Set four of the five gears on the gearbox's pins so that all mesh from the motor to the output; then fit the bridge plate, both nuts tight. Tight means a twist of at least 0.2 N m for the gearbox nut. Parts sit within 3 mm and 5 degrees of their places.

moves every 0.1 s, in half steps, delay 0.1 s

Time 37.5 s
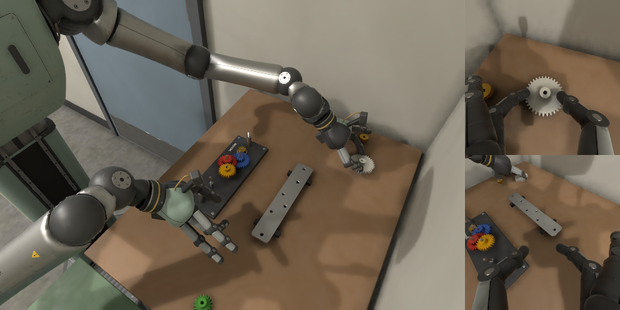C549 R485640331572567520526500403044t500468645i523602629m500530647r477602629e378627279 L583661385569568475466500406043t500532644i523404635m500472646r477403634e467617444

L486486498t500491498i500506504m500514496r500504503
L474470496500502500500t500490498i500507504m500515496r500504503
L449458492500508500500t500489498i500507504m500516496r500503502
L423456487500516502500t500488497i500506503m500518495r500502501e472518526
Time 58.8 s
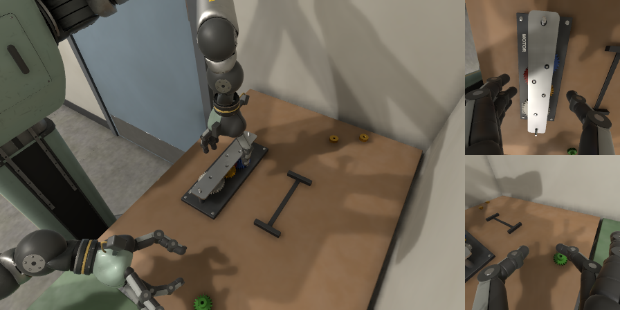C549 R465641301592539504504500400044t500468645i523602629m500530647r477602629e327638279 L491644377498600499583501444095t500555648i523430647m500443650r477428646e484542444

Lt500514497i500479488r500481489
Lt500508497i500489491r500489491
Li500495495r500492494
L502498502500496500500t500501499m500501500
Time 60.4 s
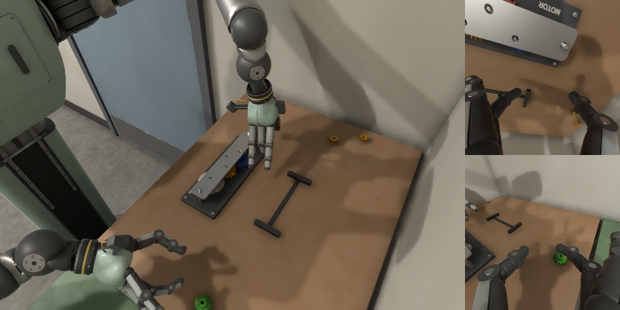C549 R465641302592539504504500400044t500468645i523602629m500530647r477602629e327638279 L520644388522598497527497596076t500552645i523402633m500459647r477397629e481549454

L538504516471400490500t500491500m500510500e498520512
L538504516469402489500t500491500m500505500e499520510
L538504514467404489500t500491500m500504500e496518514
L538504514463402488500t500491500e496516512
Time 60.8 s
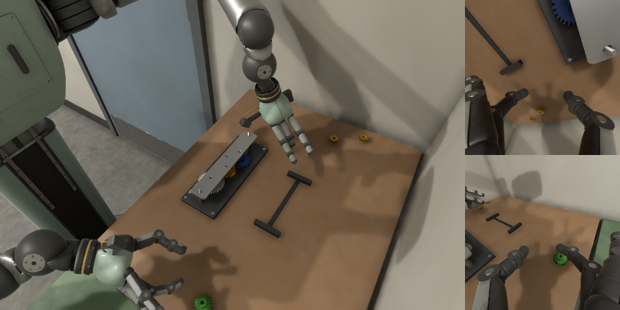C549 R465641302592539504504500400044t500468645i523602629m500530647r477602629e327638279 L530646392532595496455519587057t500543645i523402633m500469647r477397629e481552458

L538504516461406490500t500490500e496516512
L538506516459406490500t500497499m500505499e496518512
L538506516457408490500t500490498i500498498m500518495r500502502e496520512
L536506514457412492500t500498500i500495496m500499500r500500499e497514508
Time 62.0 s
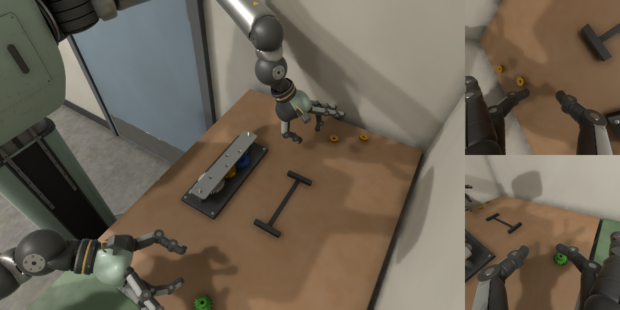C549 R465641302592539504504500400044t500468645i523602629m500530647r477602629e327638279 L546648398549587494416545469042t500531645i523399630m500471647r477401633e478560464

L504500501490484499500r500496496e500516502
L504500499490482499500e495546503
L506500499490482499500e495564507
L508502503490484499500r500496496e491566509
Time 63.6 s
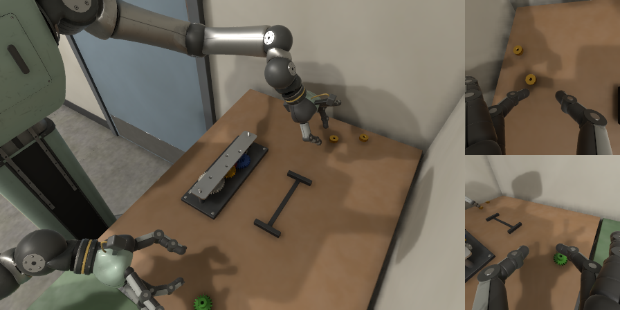C549 R465641302592539504504500400044t500468645i523602629m500530647r477602629e327638279 L558651403557582494459521411042t500531645i523399630m500471647r477402633e467608459

L538516514464452495500e466566457
L529512510474464496500e473548466
L513504506486480496500e483526479
L504496501r500496496e493510493
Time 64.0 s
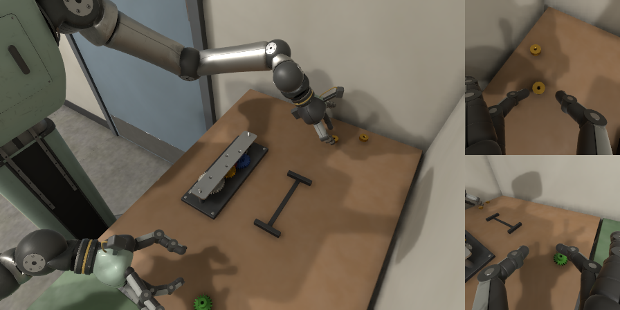C549 R466641302592539504504500400044t500468645i523602629m500530647r477602629e327638279 L566655406560580494488501401042t500531645i523399630m500471647r477403634e460622450

hold
hold
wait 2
Lr500496497
hold
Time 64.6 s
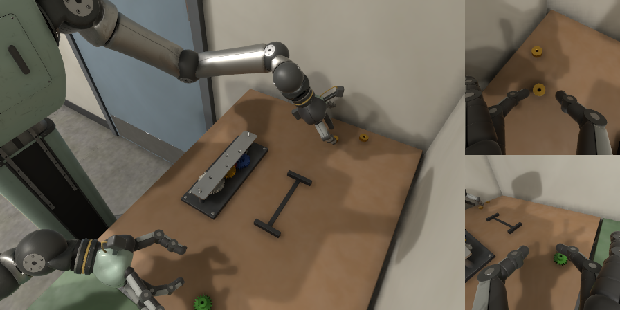C549 R465641302592539504504500400044t500468645i523602629m500530647r477602629e327638279 L566655406561579494490500401042t500531645i523399630m500471647r477403634e459623450

L498494498
Lr500496496
hold
Lr500496497
hold
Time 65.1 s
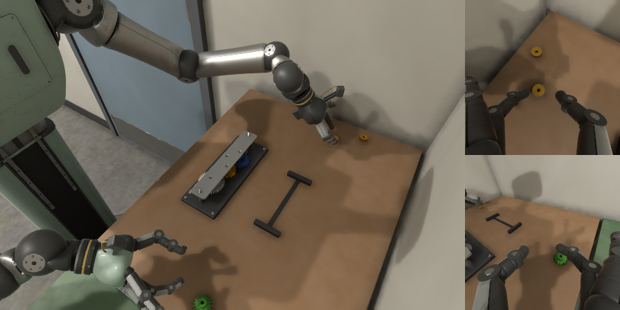C549 R465641302592539504504500400044t500468645i523602629m500530647r477602629e327638279 L566654406561579494490500401042t500531645i523399630m500471647r477401632e459623450

L498500500t500499500m500501500r500497497
L507516505e497506495
L513530508500498500500e493510493
L509530507e491510495
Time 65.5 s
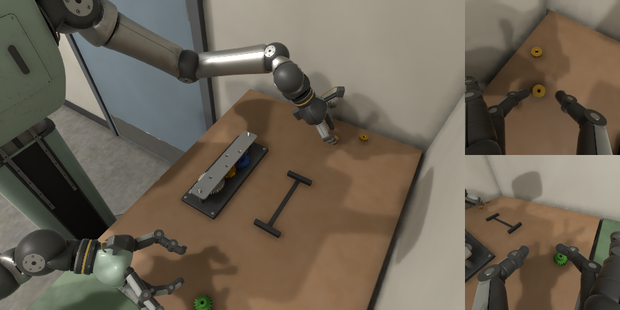C549 R465641302592539504504500400044t500468645i523602629m500530647r477602629e327638279 L567656406561579494490500401042t500531645i523399630m500471647r477398630e458624449

L503524505e492508497
L500512502
hold
hold
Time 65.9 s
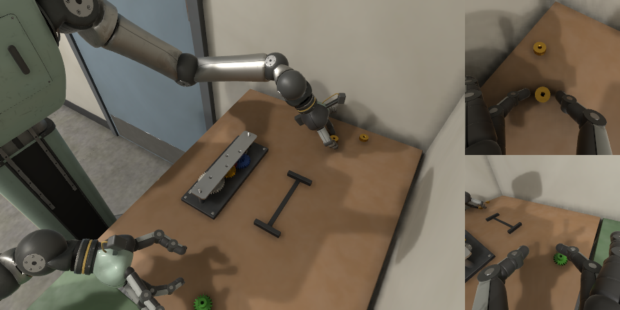C549 R465641302592539504504500400044t500468645i523602629m500530647r477602629e327638279 L569661407561579494490500400041t500530645i523399630m500472647r477398629e457626448

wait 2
Lt500498500m500502500
Lt500494500m500506500
Lt500491500m500509500
Lt500488500m500511500
Lt500497499i500499499m500504499
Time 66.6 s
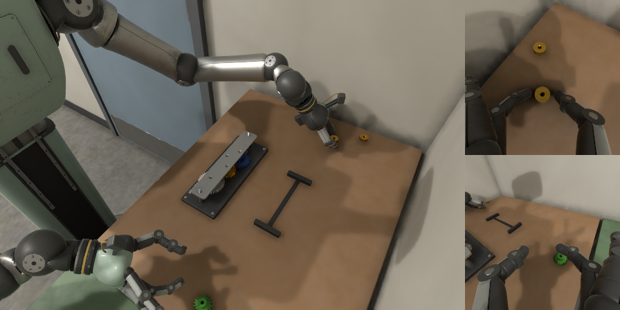C549 R465641302592539504504500400044t500468645i523602629m500530647r477602629e327638279 L569661407561579494490500400033t500527645i523399630m500476647r477398629e457626449

Lt500492497i500501501m500511496r500503503
Lt500487495i500504503m500519492r500506505
Lt500489497i500507506m500515495
L494492499500502500500t500494499i500507506m500508498r500506505
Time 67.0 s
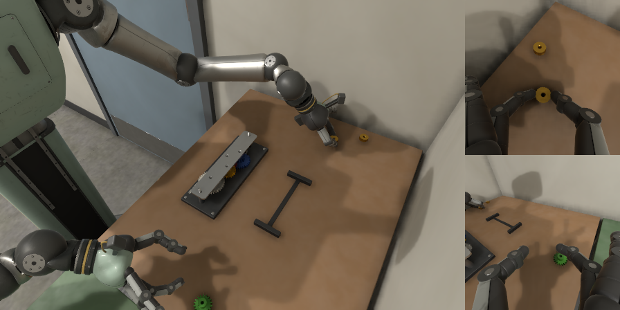C549 R465641302592539504504500400044t500468645i523602629m500530647r477602629e327638279 L569662407561579494491500400021t500521644i523400632m500483646r477400631e457626449

L487478494500510500500t500493498i500506505m500509497r500506505e496508489
L474464486500522500500t500492498i500506504m500512496r500506505
L455460477500536500500t500494498i500504503m500509497r500507505
L444460471498548498500i500503502m500510497
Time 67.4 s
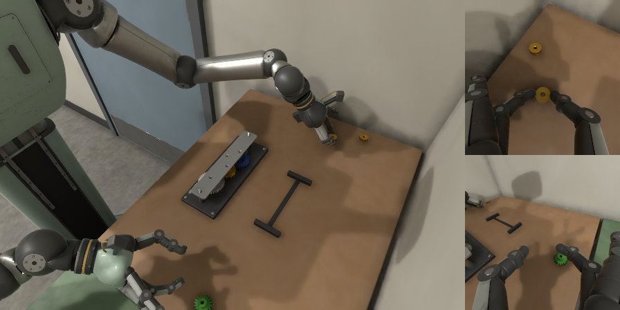C549 R466641302592539504504500400044t500468645i523602629m500530647r477602629e327638279 L566658406560579489482500402021t500521644i523408638m500482646r477406637e456627447

L440468471498554500500t500492498i500504502m500513496
L442474471500556502500t500491497i500502501m500515495r500502501e508486517
L445478474500554502500t500489496i500502501m500517493r500503501e514470539
L447482476500554502500t500487495i500504502m500519492r500503502e517460551
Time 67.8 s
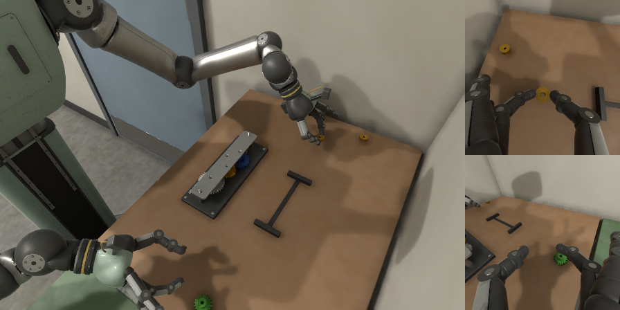C549 R465641302592539504504500400044t500468645i523602629m500530647r477602629e327638279 L554651399553578467447500415021t500521645i523413641m500482646r477412640e455627449

L449484476500556502500t500486495m500521491r500504502e518452553
L449484474500556502500r500505503e521448548
L449484474500556502500i500504502r500502501e522446542
L450484472498556500500r500502501e525444534
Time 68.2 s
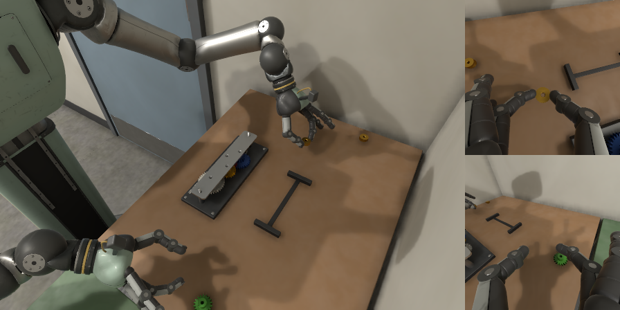C549 R465641302592539504504500400044t500468645i523602629m500530647r477602629e327638279 L543648393535579450418501443020t500520644i523416643m500483646r477416643e458618460

L450484472498554500500e527446524
L448486472500554502500i500503501e533446511
L446486472500556502500e534446503
L442486467498556500500r500502501e536444499
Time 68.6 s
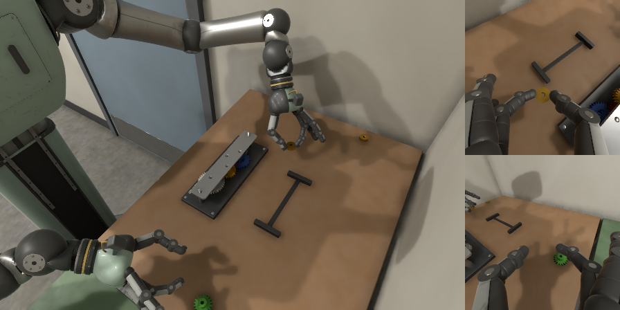C549 R465641302592539504504500400044t500468645i523602629m500530647r477602629e327638279 L532646387513579440402501480020t500520644i523420644m500483646r477418644e463606466

L437486464498556500500e535444495
L429484461500552502500e532448491
L420482456500538502500e521458497
L408484450500526500500e509464509
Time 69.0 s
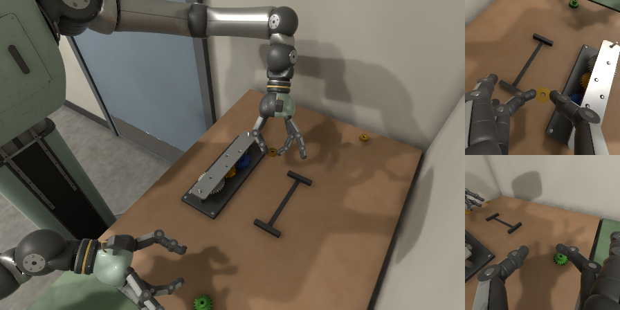C549 R466641302592539504504500400044t500468645i523602629m500530647r477602629e327638279 L518643379488579440402500521020t500520644i523421645m500483646r477419644e470595465

L404486449500514500500e502468516
L398486449e497476518
L401488447e497492510
L403492447
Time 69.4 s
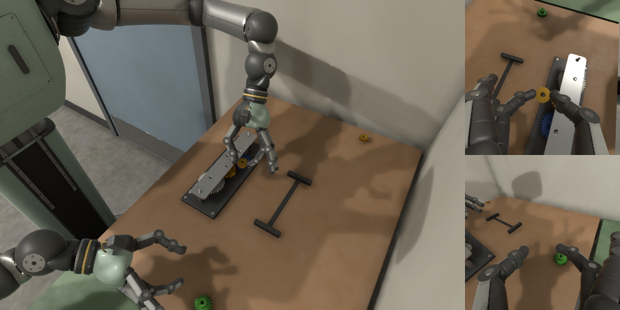C549 R465641302592539504504500400044t500468645i523602629m500530647r477602629e327638279 L498641367480579442406500533020t500520644i523421645m500483646r477420644e471588469

L410494450
L418498455t500489496i500501501m500517493
L435504464t500493498i500502501m500511496r500501500
L453508475t500495498m500509497
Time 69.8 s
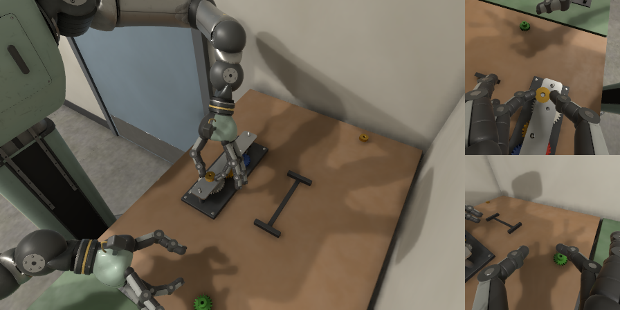C549 R465641302592539504504500400044t500468645i523602629m500530647r477602629e327638279 L479640357480579442406500533020t500520644i523421645m500483646r477420644e471591467

L473506488i500501500
L488502496m500509497r500502501
hold
L498498500
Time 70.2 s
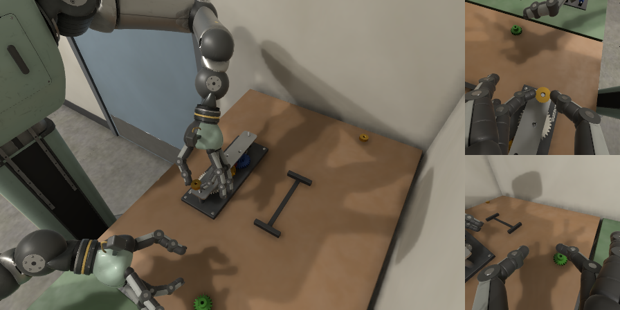C549 R465641302592539504504500400044t500468645i523602629m500530647r477602629e327638279 L472641353480579442406500533021t500521644i523423645m500482646r477421645e471593465

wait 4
L498500502
hold
hold
L500500502
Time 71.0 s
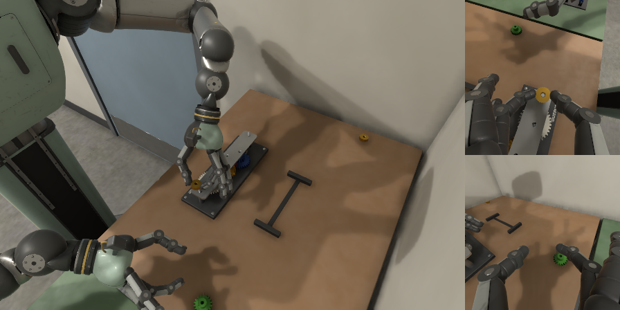C549 R465641302592539504504500400044t500468645i523602629m500530647r477602629e327638279 L472642353480579442406500533021t500521644i523423645m500482646r477423646e471593465

L503504505498500498500
L505508507
L501506504
L500504502
